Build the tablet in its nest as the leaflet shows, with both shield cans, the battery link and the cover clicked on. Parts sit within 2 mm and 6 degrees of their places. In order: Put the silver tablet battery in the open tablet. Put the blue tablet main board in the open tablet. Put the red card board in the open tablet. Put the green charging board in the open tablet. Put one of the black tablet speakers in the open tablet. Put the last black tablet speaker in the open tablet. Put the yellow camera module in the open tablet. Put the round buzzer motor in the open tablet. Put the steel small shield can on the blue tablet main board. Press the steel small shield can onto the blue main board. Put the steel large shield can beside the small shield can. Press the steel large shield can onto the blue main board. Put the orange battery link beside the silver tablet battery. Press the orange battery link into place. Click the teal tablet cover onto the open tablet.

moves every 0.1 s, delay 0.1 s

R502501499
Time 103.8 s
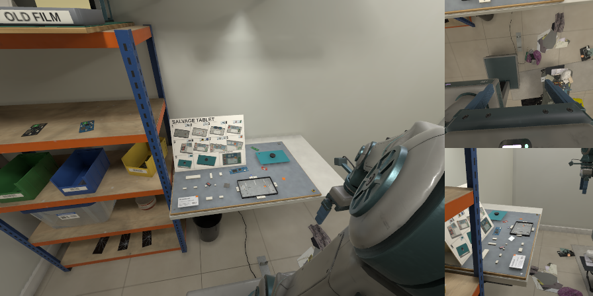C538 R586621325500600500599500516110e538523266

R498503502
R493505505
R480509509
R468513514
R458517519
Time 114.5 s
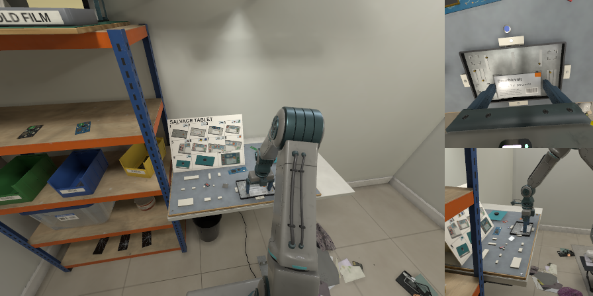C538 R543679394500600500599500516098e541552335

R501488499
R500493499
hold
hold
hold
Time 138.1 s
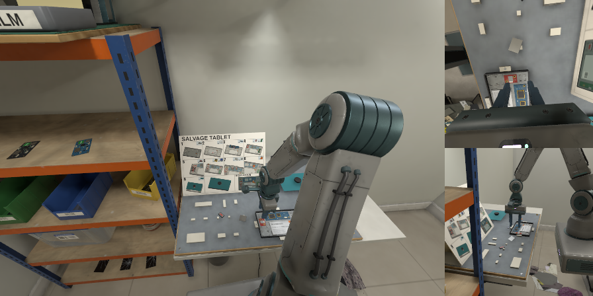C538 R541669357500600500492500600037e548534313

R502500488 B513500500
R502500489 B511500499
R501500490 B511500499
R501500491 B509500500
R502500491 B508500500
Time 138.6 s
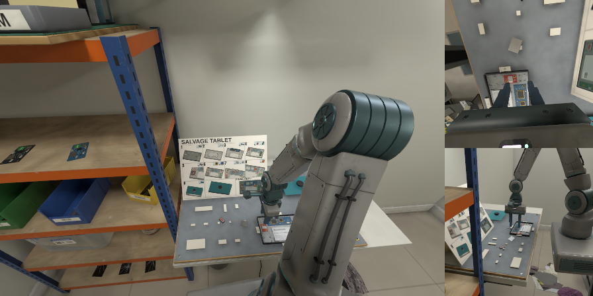C538 R542669352500600500492500600037e548533310

R501500493 B507500500
R501500494 B506500500
R501500496 B505500500
R501500496 B504500500
B503500500
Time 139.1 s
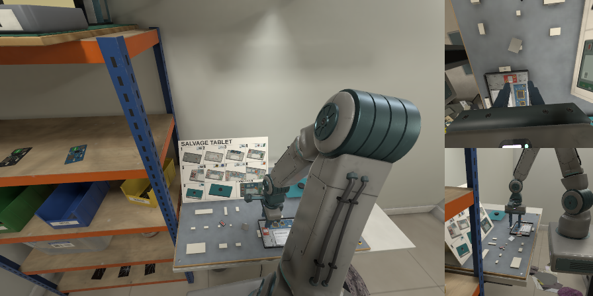C538 R543669349500600500492500600037e548532308

R500500499
hold
R500499499
hold
hold
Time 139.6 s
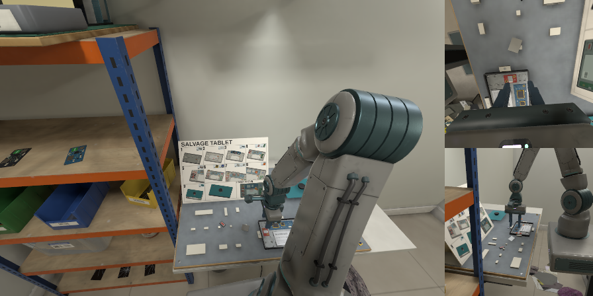C538 R543669348500600500492500600037e548532307

hold
R504500506500499500500
R509500513500498501487
R517500525500496501500
R524500534500493502500
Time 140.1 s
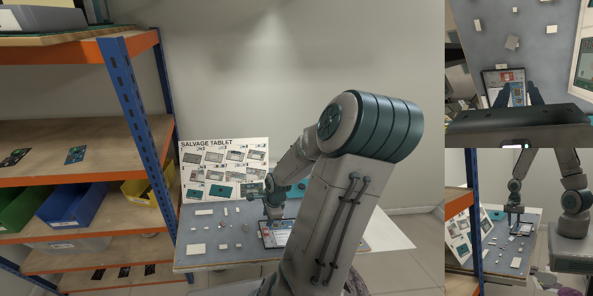C538 R546669353499600500489500599024e551533309

R529500542499490503500
R531500545499489504500
R532500547499487504500
R531500547499486504500
R529500549499485504500
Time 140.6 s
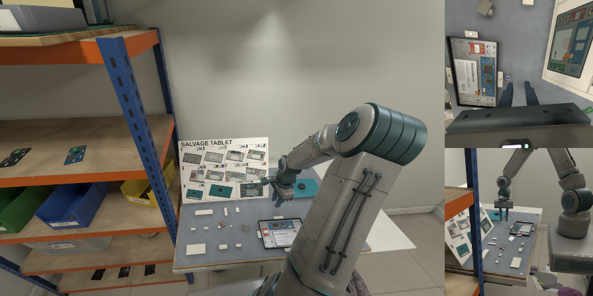C538 R561668376493600497469501595024e568544318

R526501550499485504500
R522500551499485504500
R520500552498485504500
R517500554498485504500
R514501555498486503500
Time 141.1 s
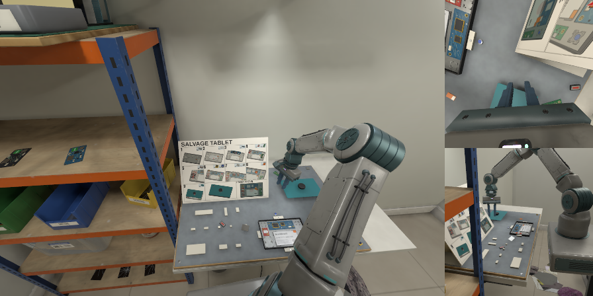C538 R571669401487599491445500584024e579563332

R511501554499488503500
R510502551499490502500
R508506543499492501500
R506509534499494501500
R504510521
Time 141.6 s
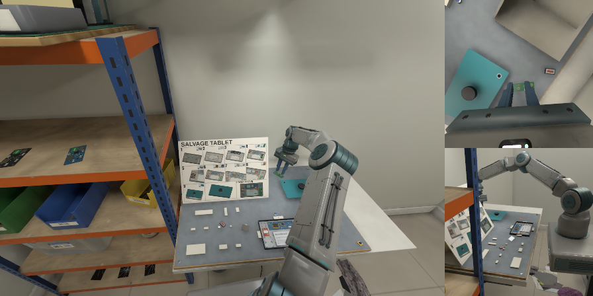C538 R576671424485598485432500573024e576587349

R503509510
R501505503501499500500
hold
R500500501
hold
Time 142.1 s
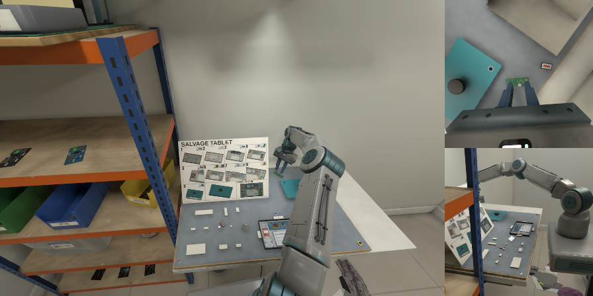C538 R576673427485598486430500572024e575591351

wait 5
R499499501
hold
hold
hold
R499505500500500499494
R498510499
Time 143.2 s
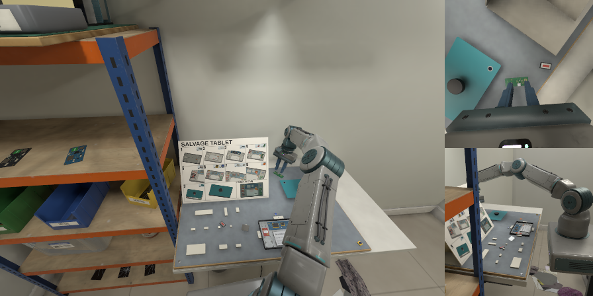C538 R576673427485598486430500572021e574592352

R497513499
R498510499
R498507499
R499504500
hold
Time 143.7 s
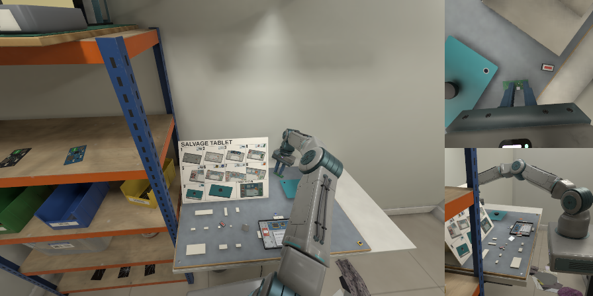C538 R575678427485598486430500572018e574593352

hold
hold
R500500499500500500490
hold
hold
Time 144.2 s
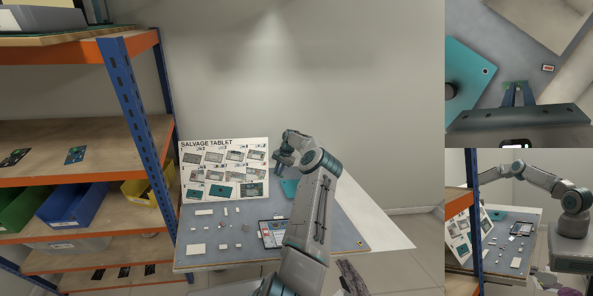C538 R575678427485598486430500572008e574593352

R500500500
R500500500500500500497
hold
hold
R500493499
R500486495500501500500
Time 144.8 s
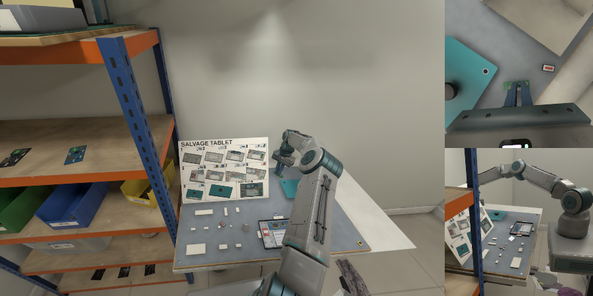C538 R575678427485598486430500572008e574593352

R501481480500503500500
R501483463500506500500
R503488449500509500500
R502494444500511501500
R502498442500513501500
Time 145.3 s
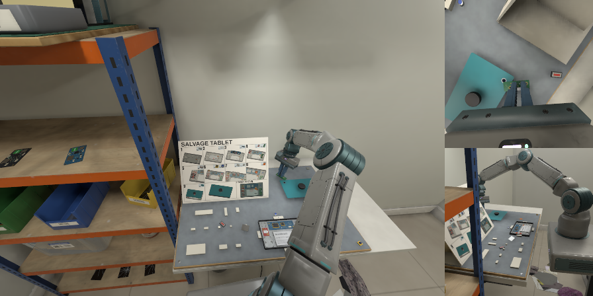C538 R576671412484598487437500578008e581573338

R502499441500514500500
R502500441499515500500
R502500441499515500500
R503500442499516501500
R502500441500516501500
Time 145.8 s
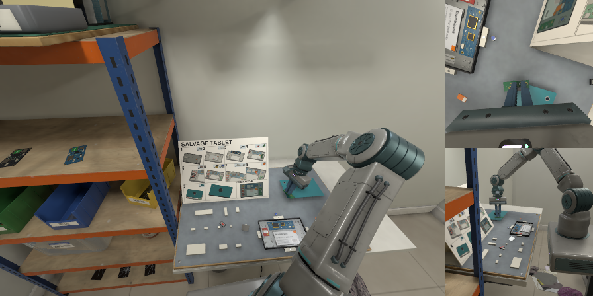C538 R577671382482598492459500591008e583554318

R502500442500515501500
R502500442500514500500
R502500444499512500500
R502502446499511500500
R502504454499508500500
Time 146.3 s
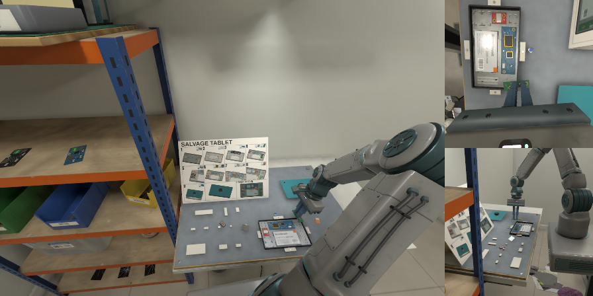C538 R579671354480598497483500598008e581543301

R502506463500506500500
R501508477500504500500
R501508488
R500505496
R500502499
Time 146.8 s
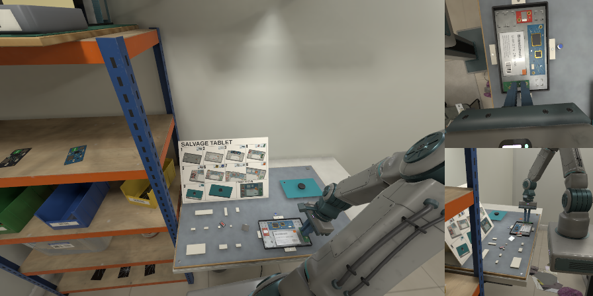C538 R580674340480598498491500600008e581542296

hold
hold
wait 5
R500503500500501500500
R500505501
R500506501500501500500
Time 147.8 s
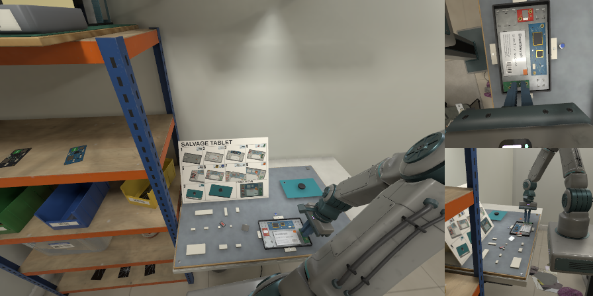C538 R580675340480598498492500600008e582542297

R501505501500501500500
R501504500
R500503500
hold
hold
